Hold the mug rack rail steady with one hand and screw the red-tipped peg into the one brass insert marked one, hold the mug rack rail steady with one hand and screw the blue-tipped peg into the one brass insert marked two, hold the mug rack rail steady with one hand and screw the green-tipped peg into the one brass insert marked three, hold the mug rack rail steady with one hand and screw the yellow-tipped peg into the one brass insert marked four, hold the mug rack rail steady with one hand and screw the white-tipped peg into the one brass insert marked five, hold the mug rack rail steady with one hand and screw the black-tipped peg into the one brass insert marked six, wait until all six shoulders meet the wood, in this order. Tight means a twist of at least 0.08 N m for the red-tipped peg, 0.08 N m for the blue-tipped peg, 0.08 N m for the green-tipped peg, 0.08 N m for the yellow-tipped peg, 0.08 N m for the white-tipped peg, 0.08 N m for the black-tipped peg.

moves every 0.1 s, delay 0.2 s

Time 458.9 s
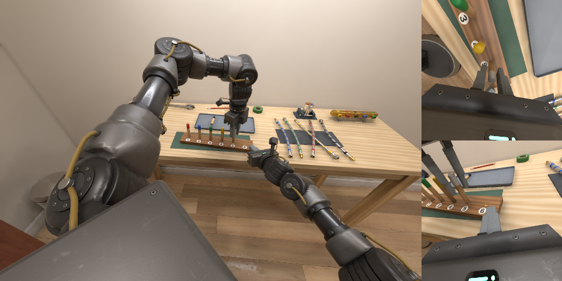C541 R544627384482533593598500519000e573597259 L525618394500600500571500571023e471534372

L501500500500444500500e500500500
L500502500499444500500e500498499
L500501501500444499500
L501501501500443500500e500500500
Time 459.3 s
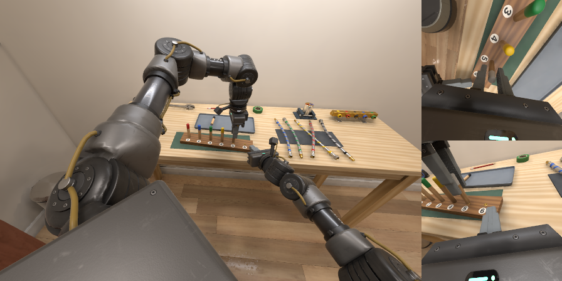C541 R544627384482533593598500519000e573597259 L525618394500600500486500599023e471534372

L500501501500443500500
L501500501500444500500e499501500
L500501500500448500493
L500500501500466500500
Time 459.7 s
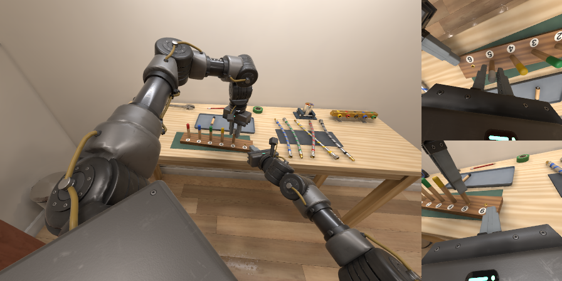C541 R544627384482533593598500519000e573597259 L525618394500600501423500564023e471534372

L500501501500490500500
L500501501499520500494
L501501500499544500500
L500501501500555500495e501491498
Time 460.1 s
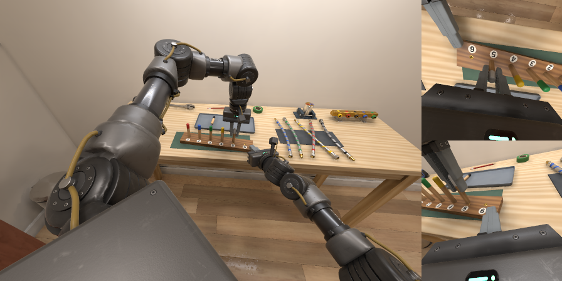C541 R544627384482533593598500519000e573597259 L525618394500600501403500524014e471535372

L500501501500557500500
L500501501500557500495
L500501501500556500504
L500501501500556501500e504489496
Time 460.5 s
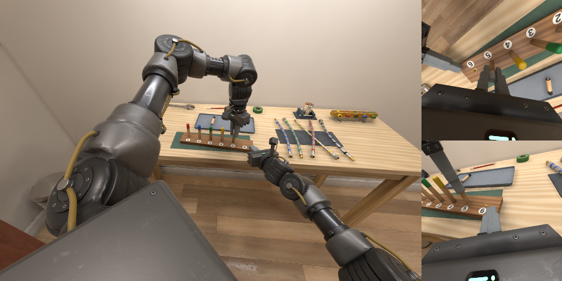C541 R544627384482533593598500519000e573597259 L525618395500600500440500580013e471532372

L500501501500557501500
L500501501500556500500e501497499
L500501501500556500500e499503501
L500501501500557500500
